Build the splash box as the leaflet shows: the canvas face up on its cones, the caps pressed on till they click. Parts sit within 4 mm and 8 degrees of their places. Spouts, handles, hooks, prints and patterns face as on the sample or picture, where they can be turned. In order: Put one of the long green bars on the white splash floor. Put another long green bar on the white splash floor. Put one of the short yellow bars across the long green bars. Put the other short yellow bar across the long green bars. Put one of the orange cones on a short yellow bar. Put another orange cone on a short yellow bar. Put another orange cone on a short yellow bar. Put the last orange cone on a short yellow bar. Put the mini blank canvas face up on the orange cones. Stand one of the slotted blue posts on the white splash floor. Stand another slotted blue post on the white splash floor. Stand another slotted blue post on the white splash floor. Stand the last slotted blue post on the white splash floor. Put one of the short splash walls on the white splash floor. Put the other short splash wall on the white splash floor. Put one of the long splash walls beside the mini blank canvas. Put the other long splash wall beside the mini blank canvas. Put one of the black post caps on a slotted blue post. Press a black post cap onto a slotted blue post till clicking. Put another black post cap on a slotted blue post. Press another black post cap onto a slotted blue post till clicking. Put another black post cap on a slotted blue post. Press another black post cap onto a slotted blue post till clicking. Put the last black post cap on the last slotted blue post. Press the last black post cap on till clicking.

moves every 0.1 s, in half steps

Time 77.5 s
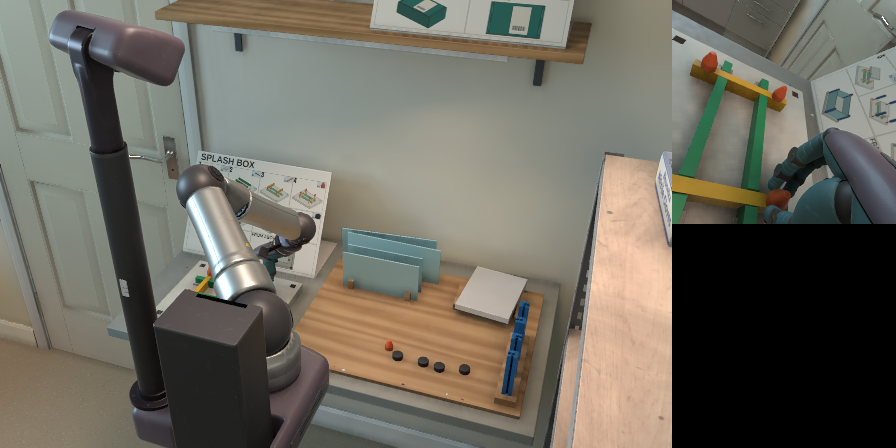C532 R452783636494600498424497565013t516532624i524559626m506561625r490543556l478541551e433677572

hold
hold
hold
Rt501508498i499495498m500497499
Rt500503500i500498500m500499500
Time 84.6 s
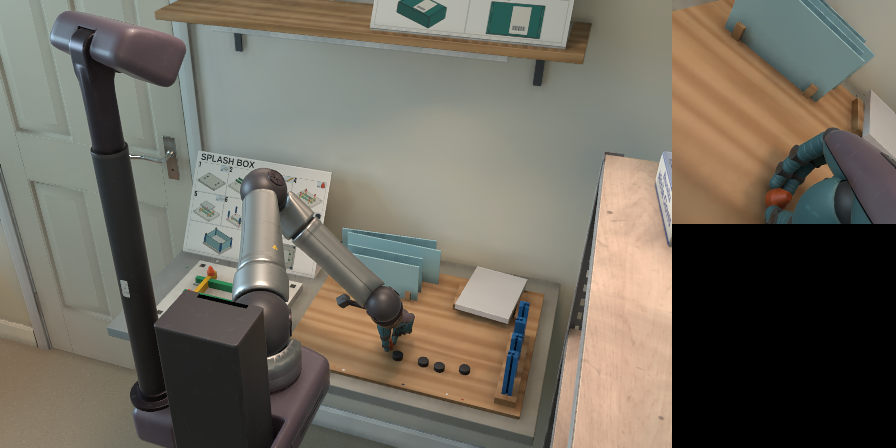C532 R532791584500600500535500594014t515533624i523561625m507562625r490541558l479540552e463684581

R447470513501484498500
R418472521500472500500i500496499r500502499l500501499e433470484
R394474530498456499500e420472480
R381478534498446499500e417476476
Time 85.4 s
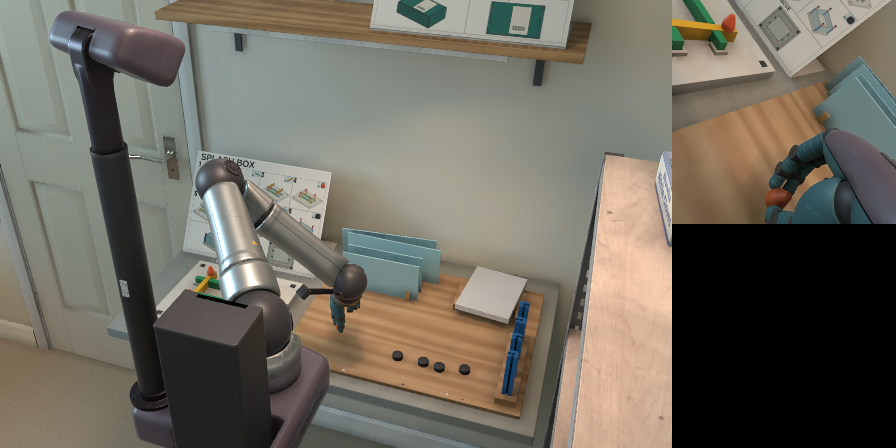C532 R500783593502600499485501599014t515533624i524561625m506562625r490543556l478542551e441675574

R394486528501436498500t501507498e446486472
R397486526500436500500e448488473
R397486526500436500500m500497499e448492473
R395486526501436498500
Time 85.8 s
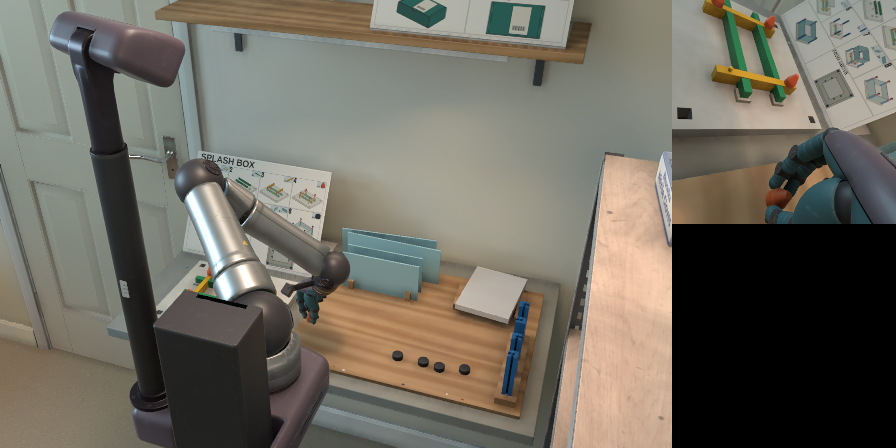C532 R485781598504600500454501589014t515533624i524561625m506562625r490543556l478542551e432673569

R392488527501434498500
R387488529501434498500
R382488532501436498500e451494465
R380488531500440500500e449500465
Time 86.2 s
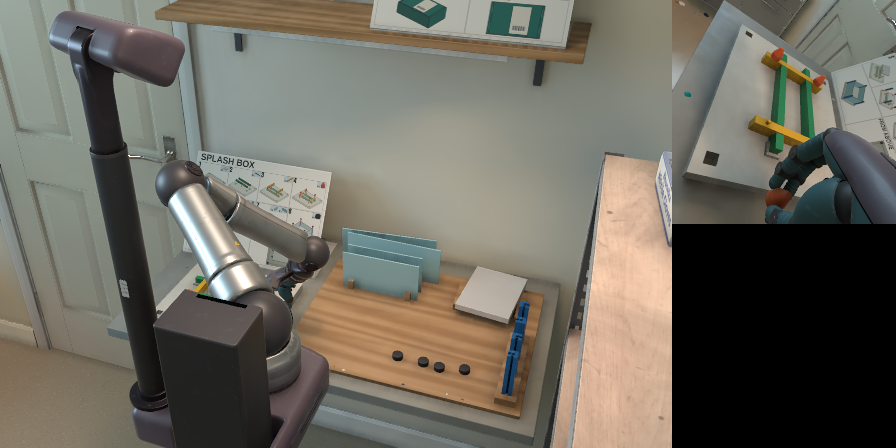C532 R464779604505600502421502561014t515533624i524561625m506562625r490543556l478542551e423671564

R380490531500444500500e450506467
R395496526500456500500
R416502521502470501500
R447506513
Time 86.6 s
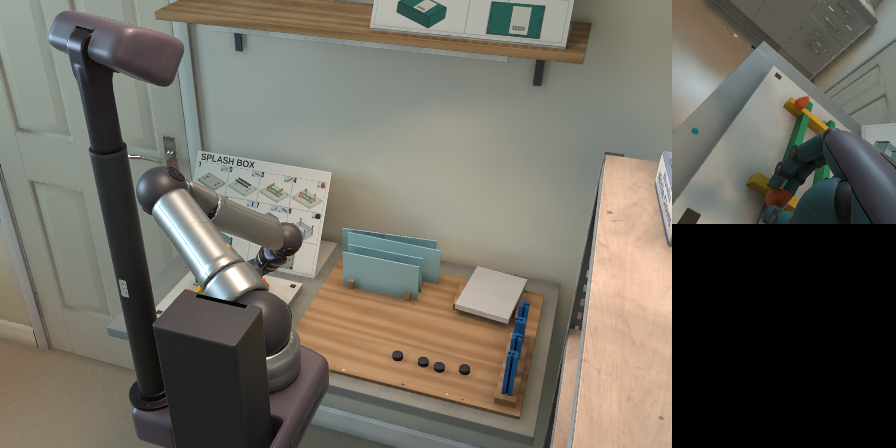C532 R447779608504600503408503539014t515533624i524561625m506562625r490543556l478542551e416672559

R472504507502494501500
hold
hold
hold
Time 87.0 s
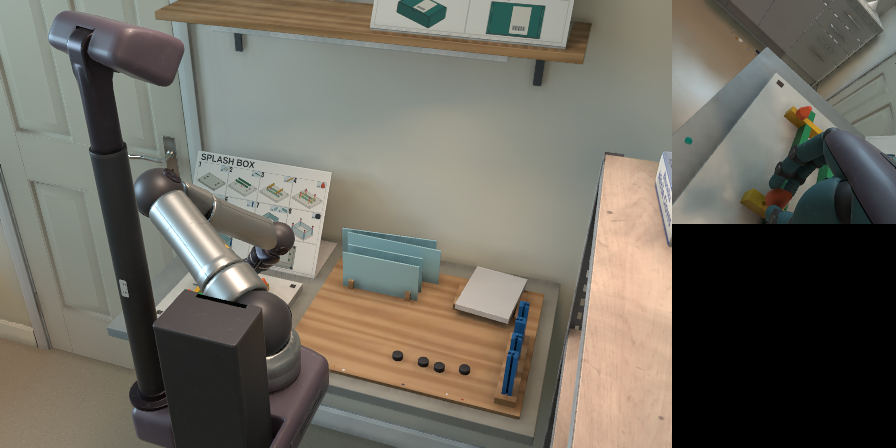C532 R442779610504600504406502535014t515533624i524561625m506562625r490543556l478542551e415672558

hold
R501504496501500503500
R504510495501500504500
R504512495
R503512497
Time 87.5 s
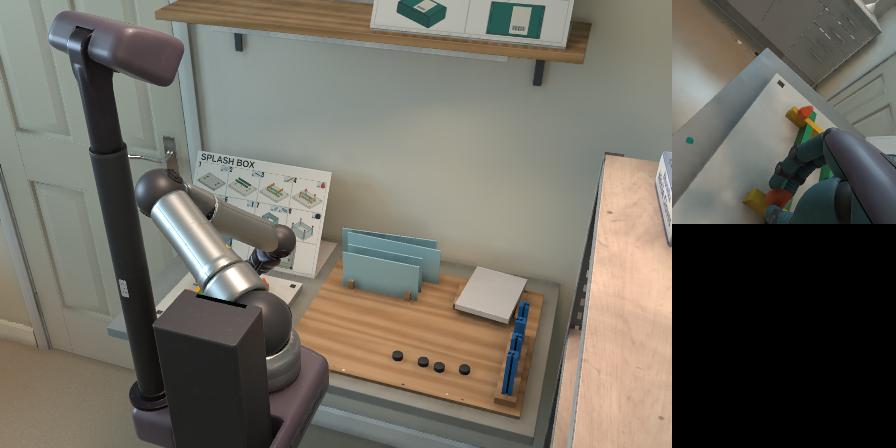C532 R442781610503600504406501535014t515533624i524561625m506562625r490543556l478542551e416673559

hold
R499504497
R499502496
R502502494
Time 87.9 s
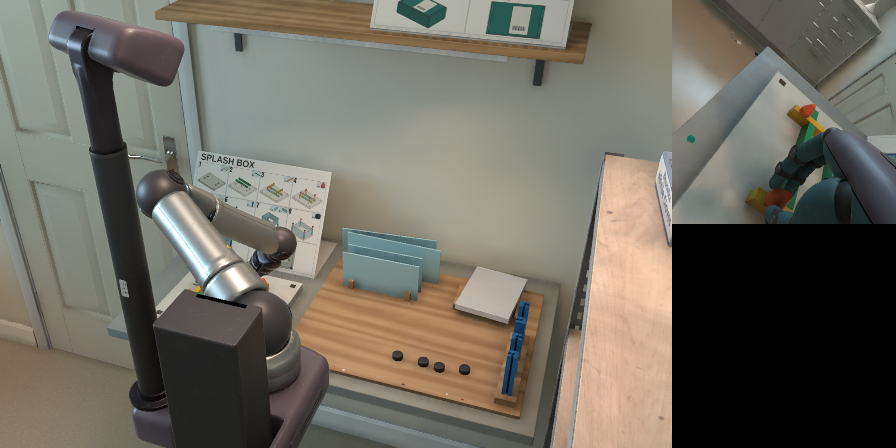C532 R442782610502600504406501535014t515533624i524561625m506562625r490543556l478542551e416674559

R503502497
R504502499
R502504501
R501508498
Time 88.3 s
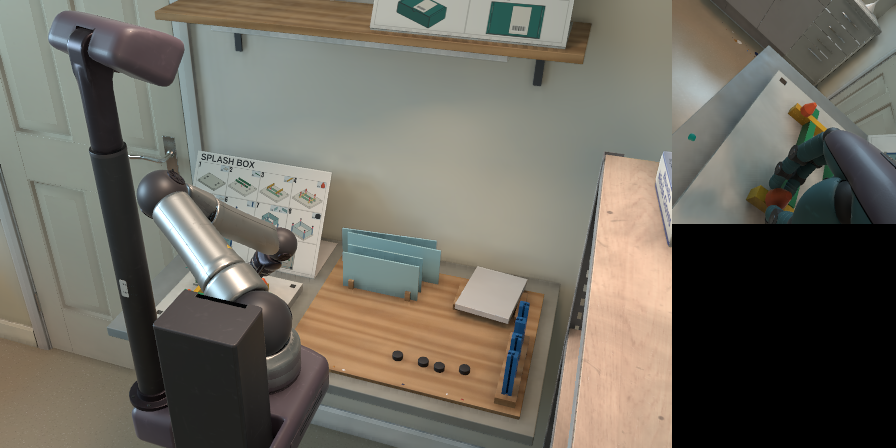C532 R442783610502600504406501535014t515533624i524561625m506562625r490543556l478542551e416674560

hold
hold
hold
Rt499507498i499496499m501497499
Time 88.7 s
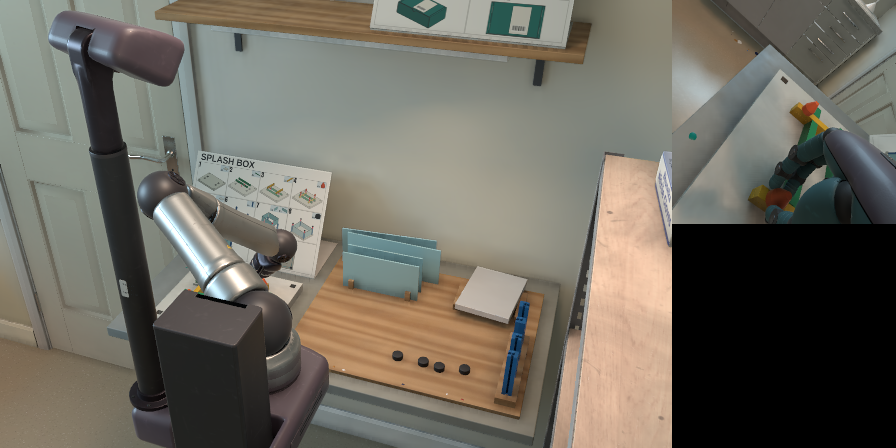C532 R442784610502600504406501535014t515533624i524561625m506562625r490543556l478542551e416675560

hold
hold
Rt501504499i499498499m500498499
Rt501500500i500501500m499500500
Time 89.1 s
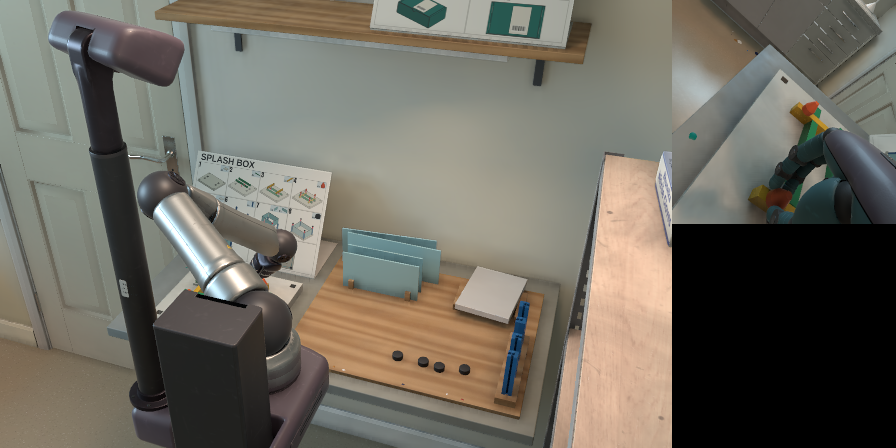C532 R442784610502600504406501535014t514533624i524560625m507562625r490543556l478542551e416675560

Rt501498500i500502500m499502500
Rt501496500i500504500m500504500
Rt500493500i500507500m500506500r500499502l500499501
Ri500507500r500498504l501498505
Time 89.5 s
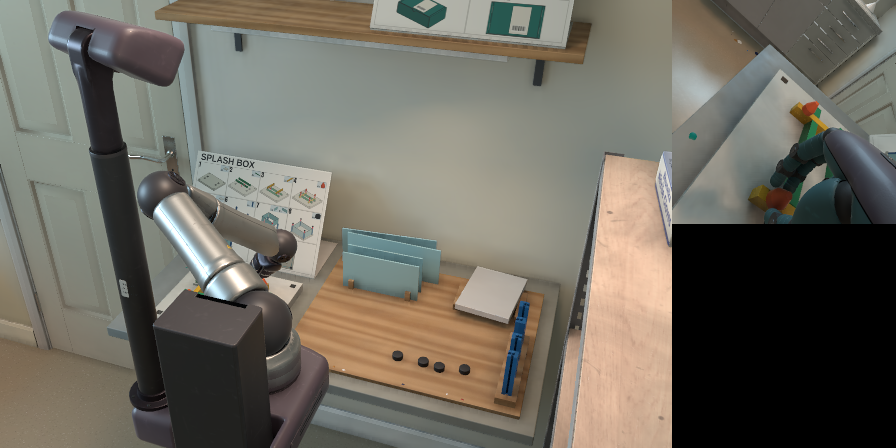C532 R442784610502600504406501535022t515528624i524565625m506566625r490543557l478542551e416675560

Ri500504500r500499503l500499503
Rr500497504l501498504
R501490498r500499505l501498503
R501472498
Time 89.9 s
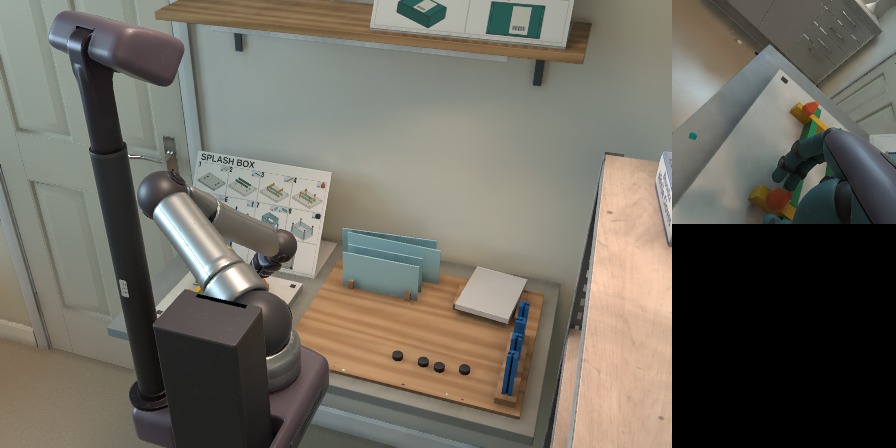C532 R442784610502600504406501535029t515525624i524569625m506569625r490540561l478539556e416675560

R503456497499494497500r500501503l500500502
R507448498496486492500r500500502e490476480
R516446497495476485500t500496500i500504500m500504500l500500501
R526444499494470481500r500500501l500500501
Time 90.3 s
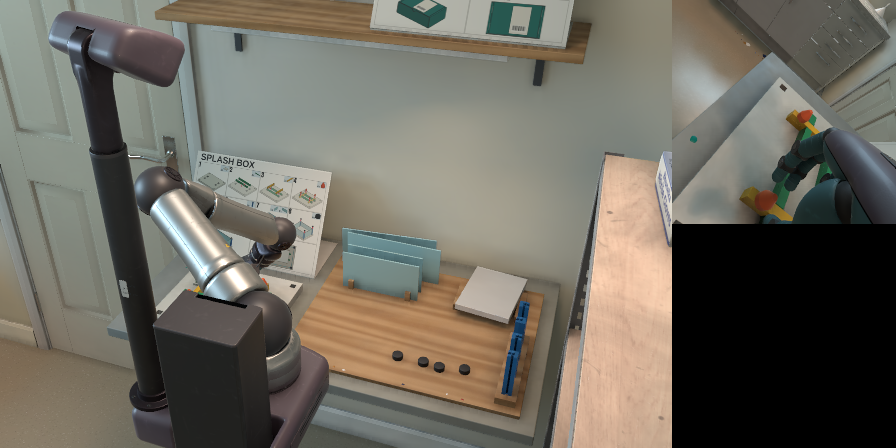C532 R443776610506600503404505529031t515524624i524570625m506570625r490540565l478539558e415671557

R548446496496464477500
R572450496494460475500
R599458496496456471500
R621470495497452467500e518518526
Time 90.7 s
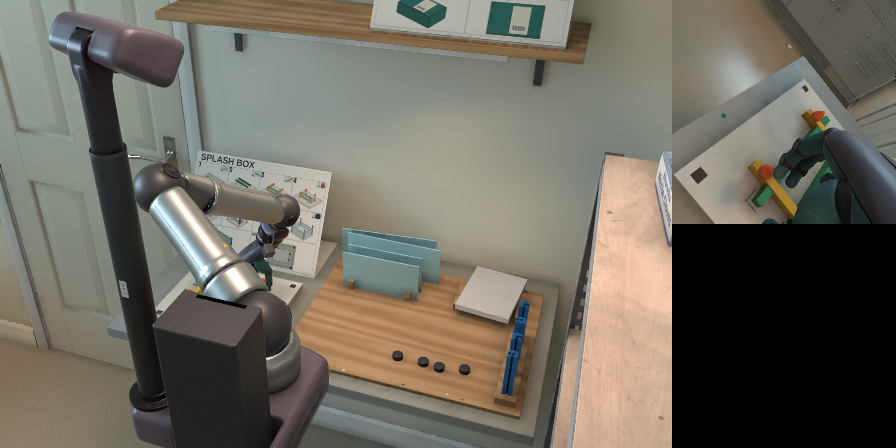C532 R454768610519598503402519506037t514521624i524573625m506573625r490540566l478539559e416669557

R639484493500450466500e523524532
R650496491501450467500e529532538
R657506491503452469500e536536543
R659512490506454470500
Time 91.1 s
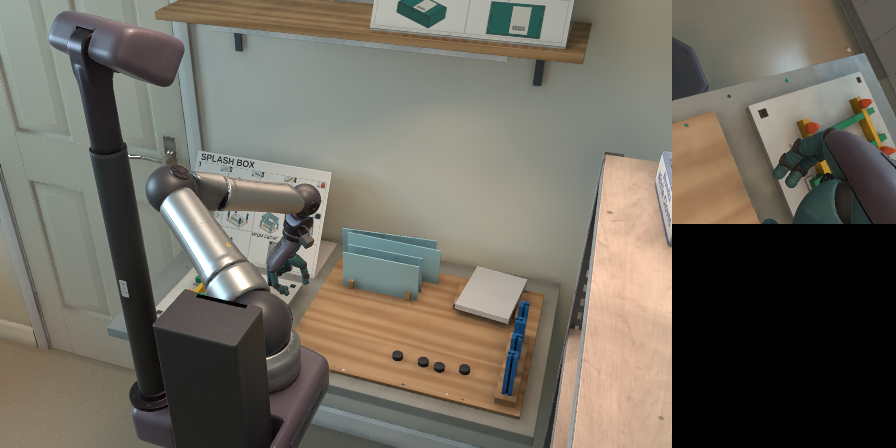C532 R478766609536593512410537479037t514521624i524573625m506573625r490540566l478539559e421673563

R659516490508456471500
R660516488510458474500
R660518488509460476500
R659518490510462478500e571534545
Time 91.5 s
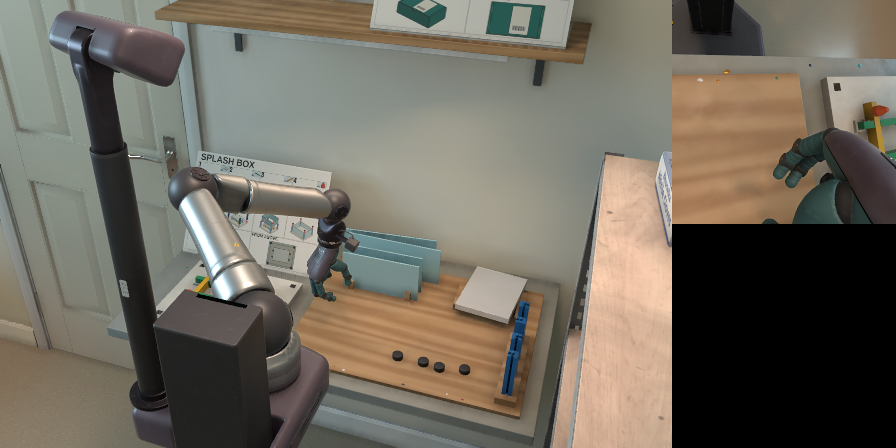C532 R506769608545585526424552460037t514521624i524573625m506573625r490540566l478539559e430678571

R661518490512466479500
R661516490511468481500
R662516488513470481500
R662516488512470483500
